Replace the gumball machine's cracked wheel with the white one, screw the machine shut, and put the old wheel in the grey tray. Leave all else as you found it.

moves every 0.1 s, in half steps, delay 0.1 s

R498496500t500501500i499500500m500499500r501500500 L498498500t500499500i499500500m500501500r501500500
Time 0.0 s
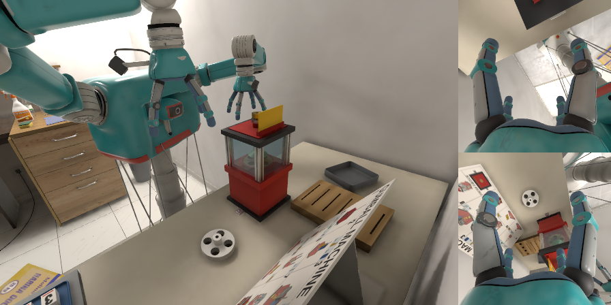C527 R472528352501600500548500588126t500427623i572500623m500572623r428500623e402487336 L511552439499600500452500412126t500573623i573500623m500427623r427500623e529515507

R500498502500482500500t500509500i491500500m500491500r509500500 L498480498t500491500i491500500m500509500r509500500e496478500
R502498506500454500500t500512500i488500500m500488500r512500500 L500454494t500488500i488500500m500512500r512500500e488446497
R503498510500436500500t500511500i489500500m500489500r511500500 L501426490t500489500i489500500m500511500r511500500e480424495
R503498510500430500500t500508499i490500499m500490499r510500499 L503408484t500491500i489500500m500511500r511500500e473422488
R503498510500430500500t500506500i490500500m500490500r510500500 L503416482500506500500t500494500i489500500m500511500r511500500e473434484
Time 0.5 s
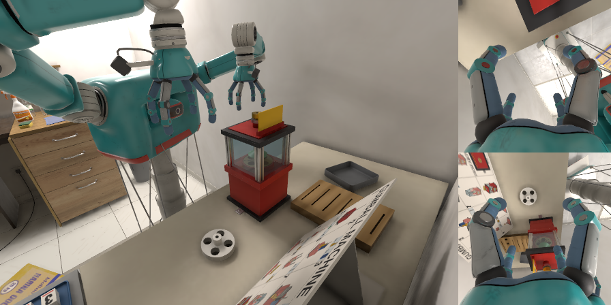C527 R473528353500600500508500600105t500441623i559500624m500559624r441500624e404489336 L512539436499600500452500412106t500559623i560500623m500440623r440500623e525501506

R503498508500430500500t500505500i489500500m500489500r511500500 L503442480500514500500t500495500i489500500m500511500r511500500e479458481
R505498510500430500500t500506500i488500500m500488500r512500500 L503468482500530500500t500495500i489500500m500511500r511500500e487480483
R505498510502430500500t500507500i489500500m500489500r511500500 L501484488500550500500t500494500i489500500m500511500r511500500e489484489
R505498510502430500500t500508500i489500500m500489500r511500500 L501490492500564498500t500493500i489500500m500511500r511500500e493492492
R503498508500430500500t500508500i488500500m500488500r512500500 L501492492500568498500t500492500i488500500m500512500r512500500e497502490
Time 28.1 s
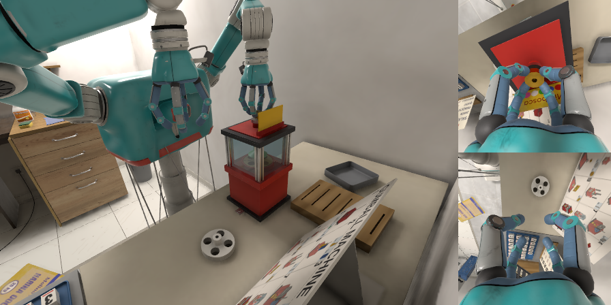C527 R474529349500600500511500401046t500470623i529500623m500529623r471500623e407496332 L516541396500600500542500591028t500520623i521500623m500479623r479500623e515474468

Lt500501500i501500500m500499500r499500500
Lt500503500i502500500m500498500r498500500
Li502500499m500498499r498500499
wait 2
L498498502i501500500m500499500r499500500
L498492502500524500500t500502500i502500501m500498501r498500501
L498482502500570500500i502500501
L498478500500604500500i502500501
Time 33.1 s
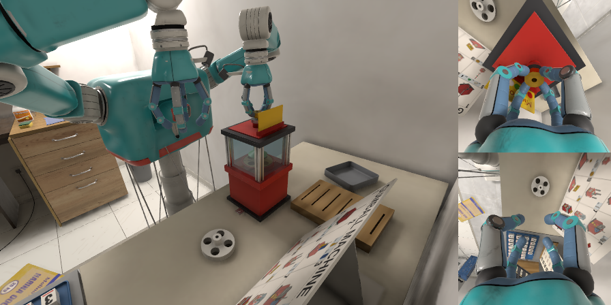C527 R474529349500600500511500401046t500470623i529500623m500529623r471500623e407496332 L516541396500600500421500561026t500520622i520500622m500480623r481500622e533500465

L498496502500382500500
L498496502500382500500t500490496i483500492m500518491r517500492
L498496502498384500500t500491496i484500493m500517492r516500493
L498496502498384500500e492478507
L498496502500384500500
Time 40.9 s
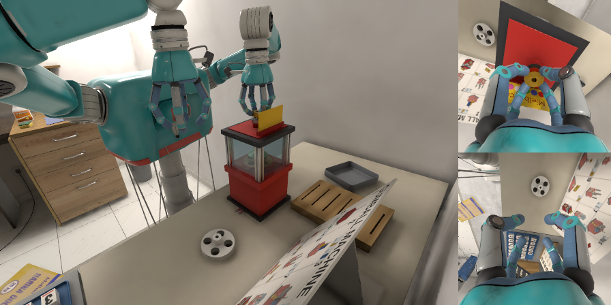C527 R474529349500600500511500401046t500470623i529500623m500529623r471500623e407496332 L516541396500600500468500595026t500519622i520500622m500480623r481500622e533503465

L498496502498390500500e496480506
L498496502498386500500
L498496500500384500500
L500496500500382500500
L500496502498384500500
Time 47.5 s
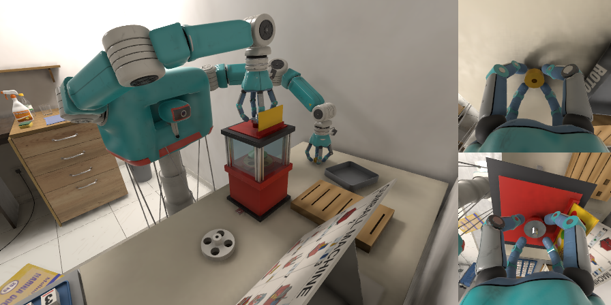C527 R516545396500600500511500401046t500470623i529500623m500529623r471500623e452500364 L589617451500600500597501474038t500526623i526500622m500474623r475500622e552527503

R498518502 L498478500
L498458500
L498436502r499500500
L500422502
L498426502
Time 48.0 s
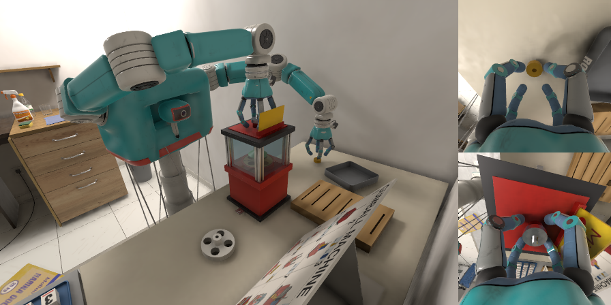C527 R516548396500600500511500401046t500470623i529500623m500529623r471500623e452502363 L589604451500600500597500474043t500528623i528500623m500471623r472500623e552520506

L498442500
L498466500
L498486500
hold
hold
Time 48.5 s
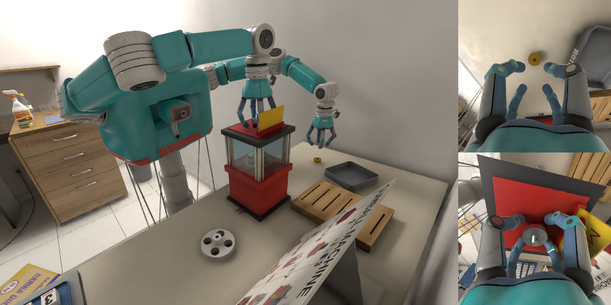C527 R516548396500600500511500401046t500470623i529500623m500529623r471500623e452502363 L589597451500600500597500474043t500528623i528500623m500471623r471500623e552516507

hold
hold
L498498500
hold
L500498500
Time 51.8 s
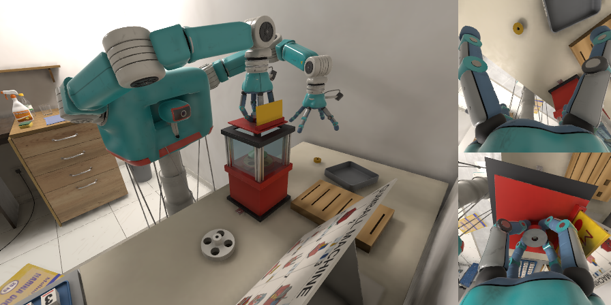C527 R516541396500600500511500401021t500483622i518500622m500517622r484500621e452498365 L571567437500600500559500419126t500591611i591500612m500410614r409500611e547500505

R473426486 L437400456502564500500t500488507i491500507m500502502r509500507
R446444467 L435402454502564500500t500501499i499500500m500493493r501500500
R421468449 L429410448500566500500m500502500r501500500
R404488440 L420422443500568502500t500502499i499500500m500497497r504500502
R398504438 L414440437500570502500t500503498i502500498m500503501r497500498
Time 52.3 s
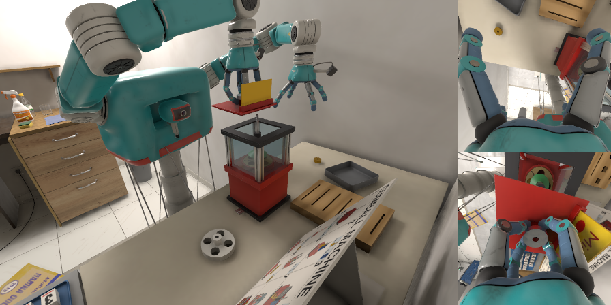C527 R501530386500600500511500401021t500483622i517500622m500517622r484500621e439492352 L552543424500600500501500400126t500589612i589500613m500408611r411500613e542491496

R398514438 L408458434500570500500e472480436
R402528440e405514430 L403476430500566500500i502500498
R406542442e406520438 L399488428500564500500
R412556448e408528446 L399494428500564500500
R421568451 L408498434498558500500
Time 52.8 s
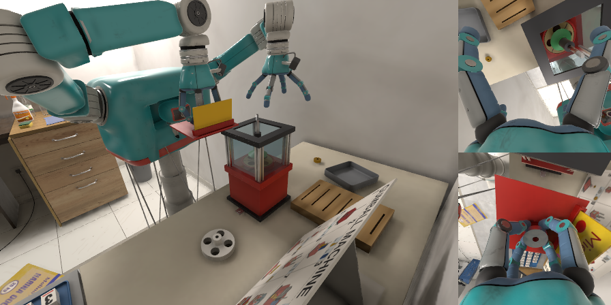C527 R475540369500600500511500401021t500483622i517500622m500517622r484500621e414497333 L527537404500600501442501418126t500591611i590500612m500410612r409500612e534488476

R425576453 L427498449498546500500
R427578457 L450498465500532500500
R427580459 L475498484500516500500
R427580457
R427580457 L500496502
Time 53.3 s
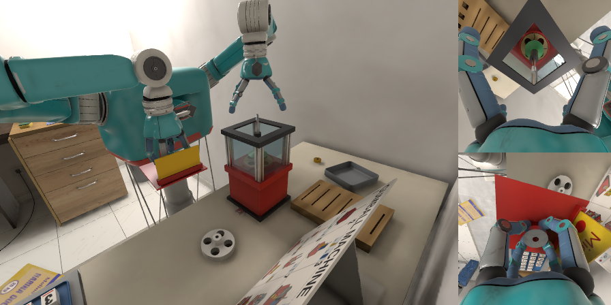C527 R456562356500600500511500401021t500483622i517500622m500517622r484500621e391508325 L515537396500600500423500436126t500591611i590500612m500410612r409500612e529490467

R427580457
R427580457
R427582455e420516509
R427580457
R427578457i475499485r522499487
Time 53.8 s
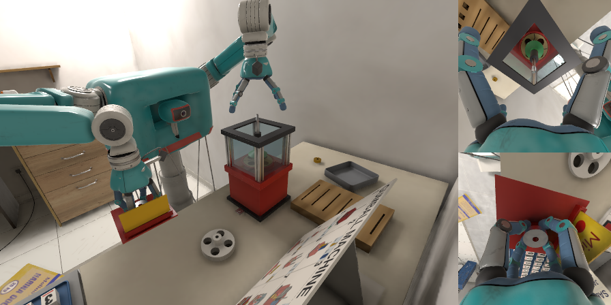C527 R437585344500600500511500401021t500483622i517500622m500517622r484500621e369514326 L515537396500600500423500436126t500591611i590500612m500410612r409500612e529490467

R427580457
R433576458
R450568471
R469558484500500500500
R486552493
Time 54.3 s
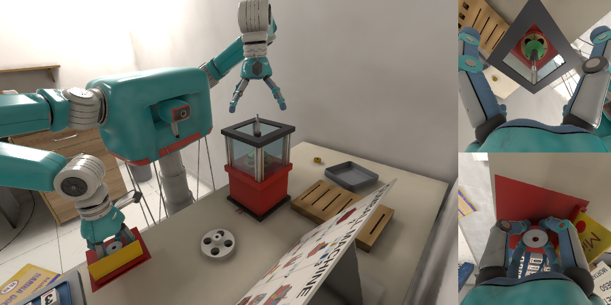C527 R422605335500600500511500401021t500483622i517500622m500517622r484500621e358518329 L515537396500600500423500436126t500591611i590500612m500410612r409500612e529490467

R496546498
R500532502
R500518502
R498506502
hold
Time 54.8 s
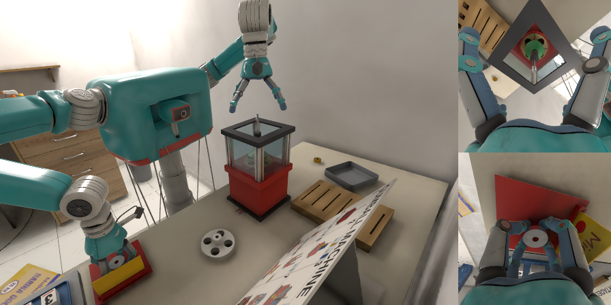C527 R422614334500600500511500401021t500483622i517500622m500517622r484500621e360523328 L515537396500600500423500436126t500591611i590500612m500410612r409500612e529490467

hold
hold
Rt500509496i487499494m500487494r512499495 L498516500
Rt500501500i499500500m500499500r501500500 L500536500500502500500
R500498500t500498500i501500500m500501500r499500500 L500548500
Rt500497500i502500500m500503500r498500500 L500548500500502500500
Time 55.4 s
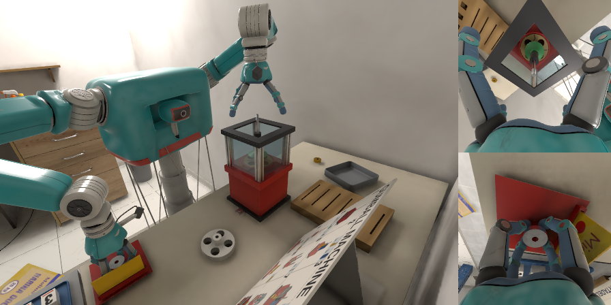C527 R421614335500600500511500401023t500482622i519500623m500518622r483500622e360523328 L516542396500600500423500436126t500591611i590500612m500410612r409500612e530493467

Rt500497499i503500499m500503499r497500499 L498546500
Rt500492500i509500500m500509500r491500500 L498546500
Rt500492501i511500501m500509501r490500501 L498540502
Rt500493501i509500501m500508501 L500532502
Rt500495501i507500501m500506501 L498516500
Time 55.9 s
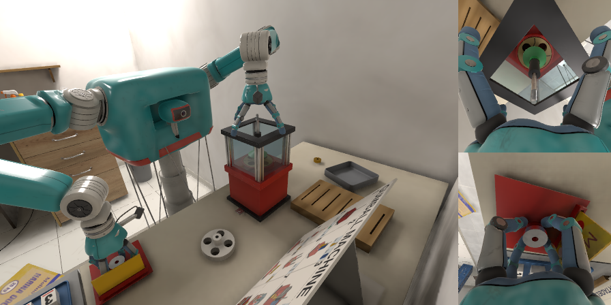C527 R422614334500600500511500401039t500474623i526500622m500526622r474500622e360523328 L516555396500600500423500437126t500591611i590500612m500410612r409500612e533498466

Ri505500501 L498504500
Ri505500501m500504501r498500500
Rt500498500
Rt500499500m500503501
R498496500i503500501
R498476500t500501500i502500501
R500452500i500500501m500501500
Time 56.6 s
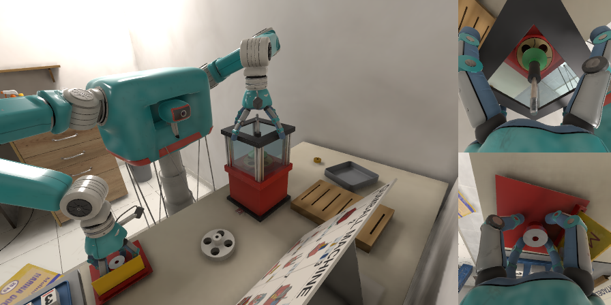C527 R421613334500600500511500401048t500469623i532500623m500530623r470500623e360523328 L516556396500600500423500437126t500591611i590500612m500410612r409500612e533499466

R500428500i498500500m500499500
R500414502i497500499
R498418502
R498434500
R500462500i499500500
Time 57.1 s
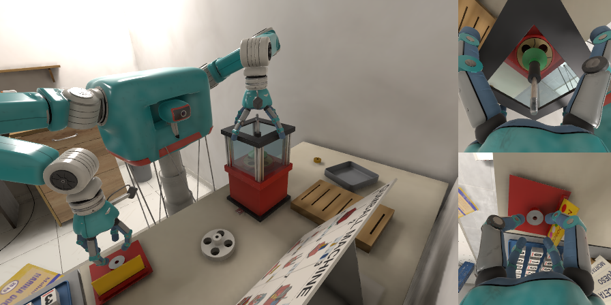C527 R421594335500600499511499401047t500470623i530500623m500530623r470500623e354513332 L516556396500600500423500437126t500591611i590500612m500410612r409500612e533498466

hold
hold
hold
hold
Lt500496503i496500503m500503502r503500502
Lt500488509i488500509m500511508r511500508
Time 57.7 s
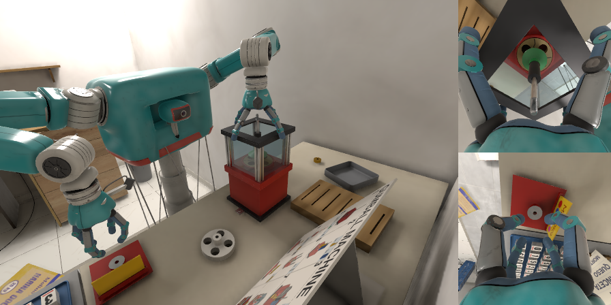C527 R422591335500600500511500401047t500470623i530500623m500530623r470500623e354513332 L516556396500600500423500437126t500591611i590500612m500410612r409500612e533499466

Lm500512508
Lt500490507i490500507m500511507r509500506
Lt500495502i490500505m500511505r511500505
Lt500488505i477500508m500523509r523500509
Lt500481507i467500510m500533510r533500510
Lt500481507
Lt500481507
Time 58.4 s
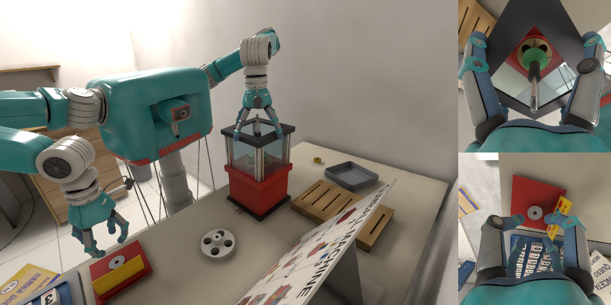C527 R422591335500600500511500401047t500470623i530500623m500530623r470500623e354513332 L516556396500600500423500437126t500583617i583500616m500417616r417500616e533498466

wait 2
R517480513500496500500t500505500i495500500m500494499r504500500 L498484502
R538462526500492500500e529496486 L498464502
R561442538500490500500m500495500r504500500e551494479 L500438500
R573428547500486500500t500503499i496500499m500496499r504500499e569494476 L502420504
R580424553500484500500t500509496i487500495m500487495r513500495e579492475 L513420517
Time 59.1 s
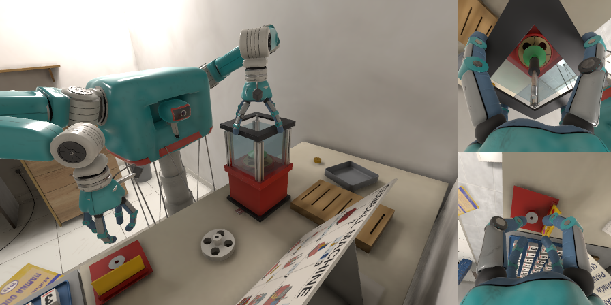C527 R431583341500600500517500401037t500475623i525500623m500525623r474500623e364512328 L516547396500600500423500437126t500583617i583500617m500417616r417500616e531493467

R582422553500484500500t500500501i500500501m500500501r501500500 L528432534
R582422553500484500500t500498501i502500501m500502501 L554460559
R582422553500484500500 L573484579e541492582
R580422555500486500500 L580496589e542498592
R580422555502484500500r499500501 L580498591
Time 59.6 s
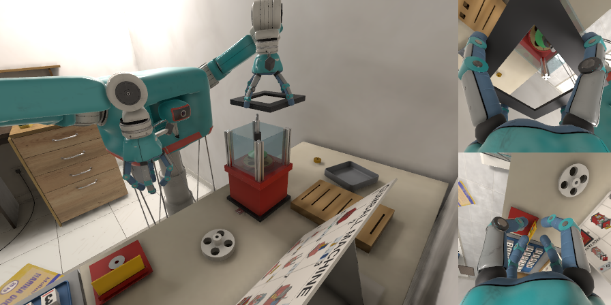C527 R453562355500600500532500405035t500476623i523500623m500524623r476500622e390507325 L529536410500600500423500437126t500583617i583500617m500417616r417500616e538489484

R580422553502484498500 L580500589
R582424553500484498500i501500500e596464528 L580502587
R584428557500484500500 L575522583500498500500
R586434559500484500500 L567546576
R590446558500484500500 L550576555
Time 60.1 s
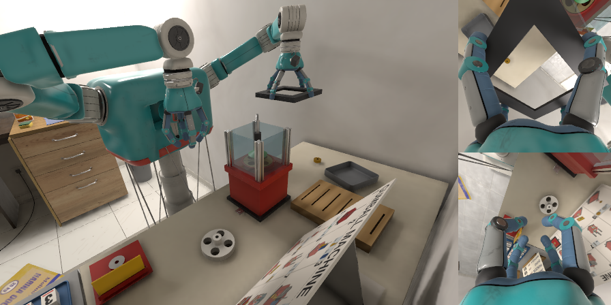C527 R473544368500600500544500410036t500475623i525500623m500524623r475500623e412500331 L548538431500600500423500436126t500583617i583500617m500417616r417500616e544493503

R594456560500484498500 L530596534502500500500
R596470564500484498500 L513610515m501531510r530500510e515542515
R599484568498484498500 L502614506e514542499
R598492566498484498500 L498616502m501531510e514544495
R592496560500486498500 L498616500m501531510
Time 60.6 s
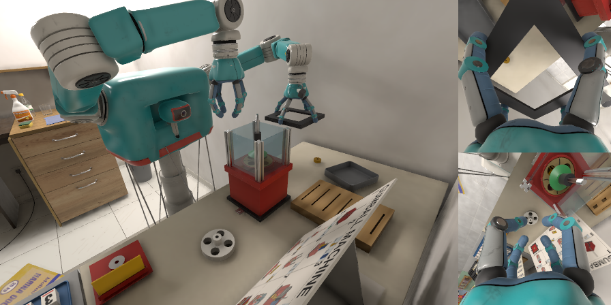C527 R502534387500600500558500419036t500475623i525500623m500524623r475500623e443496354 L556568439500600501423500436126t500583617i583500617m500417616r417500616e550507510

R571498548500488500500 L498616500m501531510
R548500533500492500500 L496614500m501531510
R523498517 L496612502m501531510
L498606500m502531510
R498496500 L500588500m502531510
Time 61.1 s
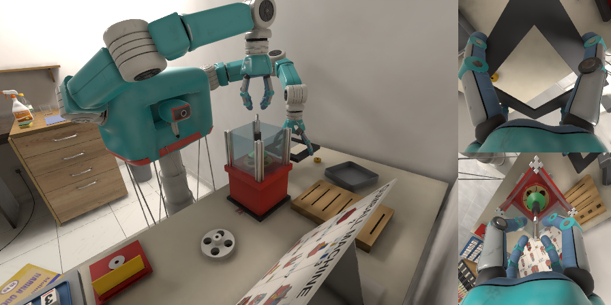C527 R516534396499600500565501424036t500475623i525500623m500524623r475500623e452497367 L556600439500600501423500436126t500583617i583500617m500417616r417500616e552522506

R498496500500500498500 L498568500m502531510e501532484
L498554502m502531510
L498544502m502531510
L500532502m502531510
L500518500m502531510
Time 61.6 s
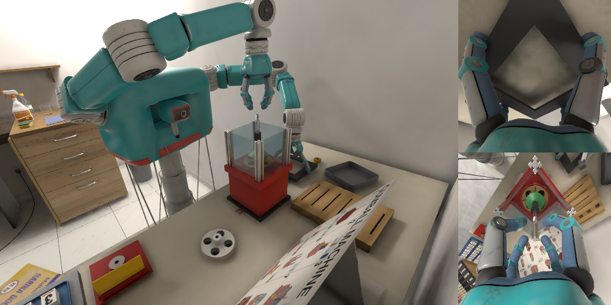C527 R516534396500600500565500424036t500475623i525500623m500524623r475500623e452497366 L556617439500600500423500436126t500583617i583500617m500417616r417500616e552529503

L498506500m502531510
L496502502500498500500m502531510
Li468501510m502531510
Li468501510m502531510r529501510
L500498500500500500500i468501510m502531510r529501510
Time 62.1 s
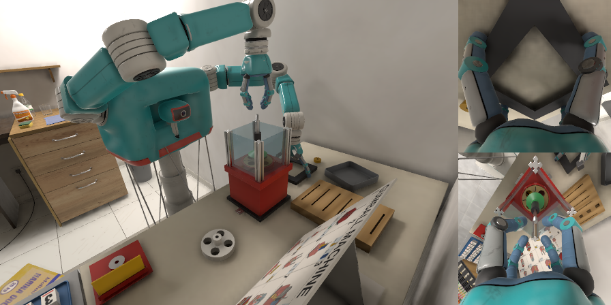C527 R516534396500600500565500424036t500475623i525500623m500524623r475500623e452497366 L556619439501600500424500435126t500583617i583500617m500417616r417500616e552530503

Li468501510m502531510r529501510
L498498502i469501510m502531510r529501510
L498498502i469501510m502531510r529501510
L498496500t501481508i469501510m502531510r529501510
Lt501481508i469501510m502531510r529501510
Lt501481508i469501510m502531510r529501510
Lt501481507i469501509m502531509r529501509
L500498502t501482507i470501509m502529509r528501509
R498510502 Lt501491504i486500506m501514506r513500506
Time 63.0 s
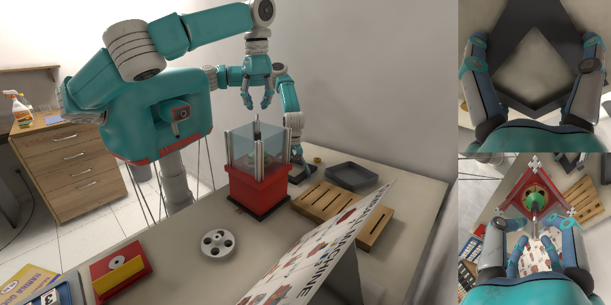C527 R516534396500600500565500424036t500475623i525500623m500524623r475500623e452497366 L556619438500600500424500435126t500583617i583500616m500417616r417500616e552530503

R498532500 Lt500501500i501500500m500499500r500500501
R500548498 Lt500502499i502500499m500498499r498500499
R500554500 Lt500503498i503500498m500498498r498500498
R498556502 Lt500503498i503500498m500497498r497500498
R496558502 Lt500505495i505500496m500495496r495500496
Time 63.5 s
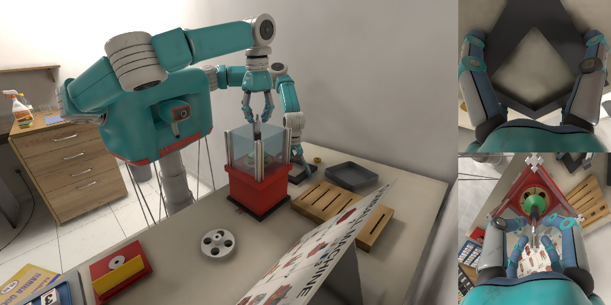C527 R516547396500600500565500424036t500475623i525500623m500524623r475500623e453504363 L556619439500600500424500435126t500586615i587500614m500414614r413500614e552531503

R496554500 Lt500504496i504500497m500495497
R498546500 Lm500497499r498500499
R498530502 Lm500499499
Lt500501500
L498484502
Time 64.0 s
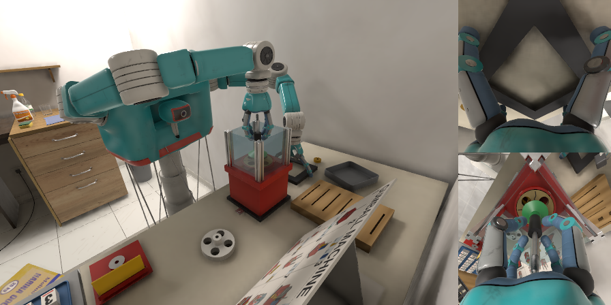C527 R516558395500600500564500424036t500475623i525500623m500524623r475500623e453509361 L556619439500600500424500435126t500590611i590500612m500410612r409500612e552530503

L496464504
L498436502
L498414502r500500499
L498410502
L498420502
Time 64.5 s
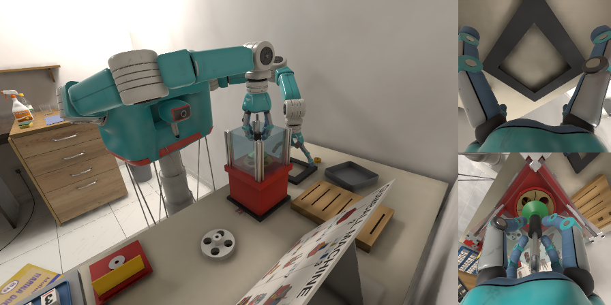C527 R516557395500600500565500424036t500475623i525500623m500524623r475500623e453509361 L556604439501600500424500435126t500591611i590500612m500411612r410500612e552524506

L498448500
L498476500
hold
hold
R498498502r501500500 Lt500499501i499500501m500501501r501500501
Rt500509500i491500500m500491500r510500500 L498494500500504500500t500491507i491500507m500509507r509500507
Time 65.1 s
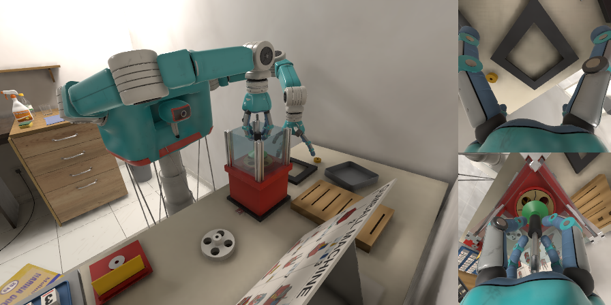C527 R516557395500600500565500424036t500475623i525500623m500524623r475500623e453509361 L556596439500600500424500435126t500591611i590500612m500411612r411500612e552518508

Rt500502499i496500499m500496499r504500498 L496488498500506500500t500488508i488500508m500512508r512500508
Rt500508497i488500496m500488496r512500495 L496486498500508500500t500487509i488500508m500512508r512500508
Rt500505500i495500500m500495500r505500500 L496486498500508500500t500488507i486500507m500513507r512500507
Rt500502501i497500501m500497501r502500501 L496486498500508500500t500490505i488500505m500511504r511500504
Rt500497501i502500501m500503501r496500502 L494486498500508500500t500491502i489500503m500511502r511500502
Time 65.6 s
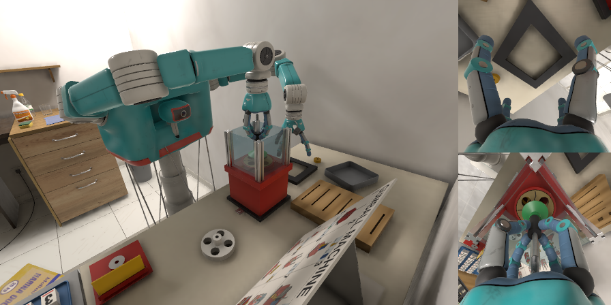C527 R516557396500600500565500424020t500483622i517500622m500516622r484500622e453509361 L555593438500600500420500440126t500575622i576500621m500425621r425500622e552517508

Rt500503498i492500496m500492496r507500496 L494486500500508500500t500493501i489500501m500511501r511500501
Rt500510494i484500491m500484491r515500491 L496488500500506500500t500495500i487500500m500513500r512500500
Rt500514493i479500488m500480488r520500488 L496488500500506500500t500497500i488500500m500513500r512500500
Rt500508496i487500493m500488494r512500494 L496486498500508500500t500494500i488500500m500512500r512500500
Rm500489494 L496486498500508500500t500491500i488500500m500513500r512500500
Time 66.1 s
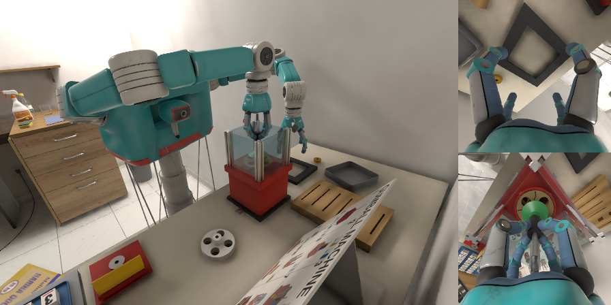C527 R516558395500600500565500424017t500483621i516500621m500513621r486500621e453509361 L554590438500600500416500446107t500565623i556500623m500445623r444500623e552516508

R498494500m500490495r510500495 L494480498500512500500t500490500i488500500m500513500r512500500
R498480500 L484450493500532500500t500491500i488500500m500512500r512500500
R498460502 L473418486500556500500t500491500i488500500m500512500r512500500e492460495
R498438502 L469402482500568500500t500491500i488500500m500512500r512500500
R498422500 L469400484500568500500t500490500i488500500m500512500r512500500
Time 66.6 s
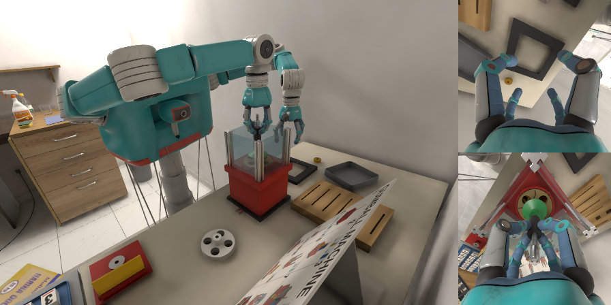C527 R516552396500600500565500424017t500483621i516500621m500514621r486500621e453507361 L551578435500600500403500474078t500552623i541500623m500460623r459500623e551511507

R500412500 L469402484500568500500t500490500i488500500m500512500r512500500
R498410500 L469404484500570500500t500490500i488500500m500511500r512500500
R497412490500504500500 L467406480500570500500t500488500i495500500m500505500r505500500
R498420474500510500500 L465410478502568500500t500488500i495500500m500505500r505500500
R500450438498524500500 L458420477502568500500t500487500i497500500r503500500e486470469
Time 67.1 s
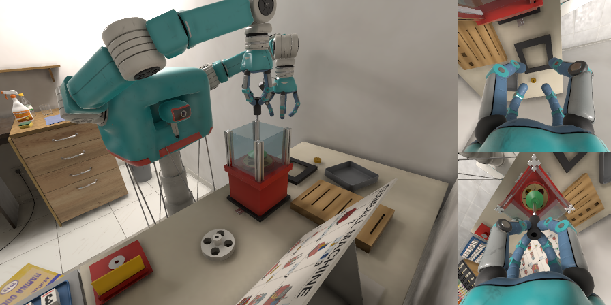C527 R516528393500600500562500422017t500483621i516500621m500514621r486500621e452495367 L542550430500600500410500543046t500534624i527500623m500474623r473500623e547500502

R498480404498538500500t500509496i486499493m500488494r512499494 L450432471500570500500t500498499i495500499m500505499r505500499e484470465
R499500384500546500500 L442448464500570500500t500493498i487500496m500512496r513500496
R498510382500546500500t500509495i485499492m500488493r513499493 L433460460500568500500t500498499i498500499m500502499r502500499
R497532392500544500500i485499492m500487493r513499493 L427474457500568500500t500490498i492500497m500508497r509500497
R498554408498538500500t500510495 L421484453500570500500t500499501i506500502m500494502r494500502
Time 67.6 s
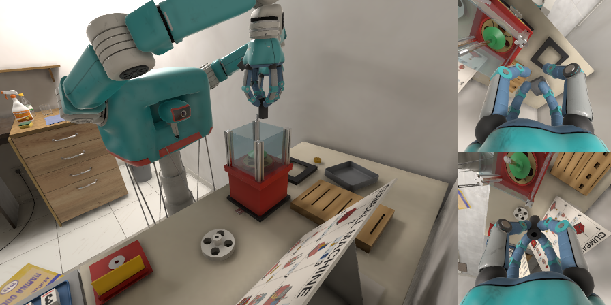C527 R516529364500600501527501404017t500484621i516500621m500513621r486500621e447497359 L526538420500600500454500589029t500525622i519500621m500482621r481500621e543495490

R498582430498522500500i484499491m500486492r514499492 L415492449500570500500t500498500i498500500m500501500r501500500
R499600452t500510495i484499491r514499492 L415496449500566500500t500502501i506500502m500493502r493500502
R498610472i483499491r514499492 L429498458500554500500r496500501e472498442
R497612484i483499491r514499492 L450498471500538500500e477496459
R497614488r514499492 L473498488500520500500m500498501
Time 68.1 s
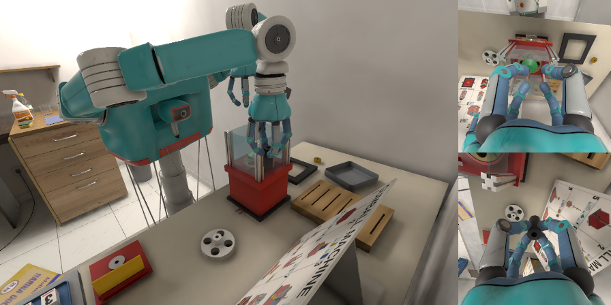C527 R516553352500600500518500402017t500484621i515500621m500513621r486500621e445508351 L508537409500600500504500600033t500524623i522500623m500478622r478500623e537495475

R497614486
R499614486
R499614488
R497612488
R497604488
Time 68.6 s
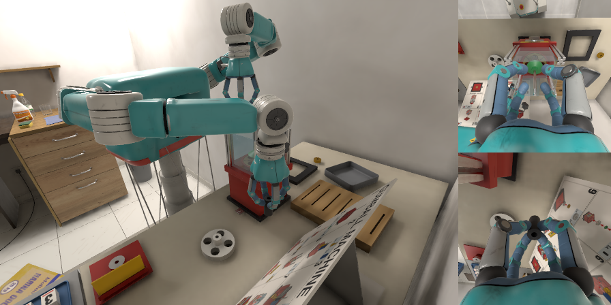C527 R516585348500600500518500402017t500484621i515500621m500513621r486500621e444524346 L506537408500600500509500600034t500524623i523500623m500476623r477500623e535495473

R497586492
R498566496
R498552498t500511494i484499490r514499492
R498546500i483499490m501486492r514499492
R498532502i483499491r514499493
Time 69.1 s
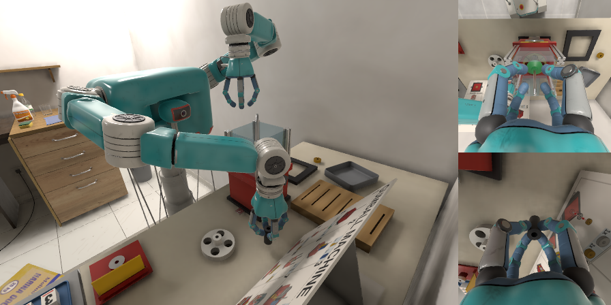C527 R516607346500600500518500402017t500484621i515500621m500513621r486500621e446538348 L506537408500600500509500600034t500524623i523500623m500476623r477500623e535495473

R498518502i484499491m501486492r514499492
Ri483499491m501485492r515499492
Rt500511494i483499490r515499491
Rt500512493i481499489m501483490r517499490
R500500500i481499489m501483490r517499490
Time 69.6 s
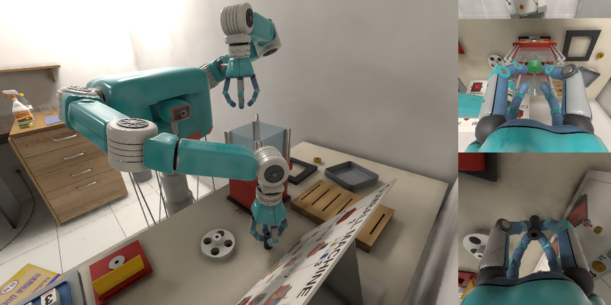C527 R516609346500600500518500402016t500484621i515500621m500513621r486500621e446539349 L506537408500600500509500600034t500524623i523500623m500476623r477500623e535495473

Ri481499489m501483490r517499490
R498498502i481499489m501483490r517499491
Rt500512494i481499489m501483490r517499491
Ri481499489m501483490r517499491
Rt500509495i485499492m501487493r513499493 L498500500
Rt500503499i495500498m500495498r505500498 L498518502
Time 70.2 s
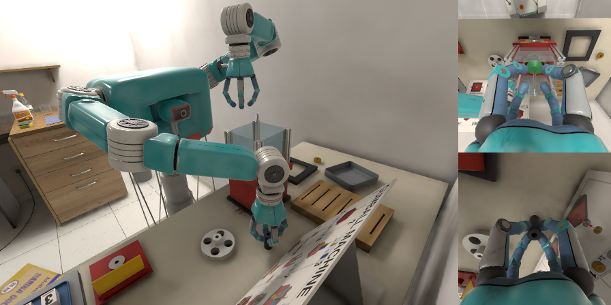C527 R516609346500600500518500402016t500484621i515500621m500513621r486500621e446539349 L506537408500600500509500600034t500524623i523500623m500476623r477500623e535495473

Rt500499500i501500500m500501500r499500500 L498536502
Rt500498500i502500500m500502500r498500500 L500548502
Rt500497500i503500500m500503500r497500500 L498552502
Rt500497500i503500500m500503500r497500500 L498550502
L498546502
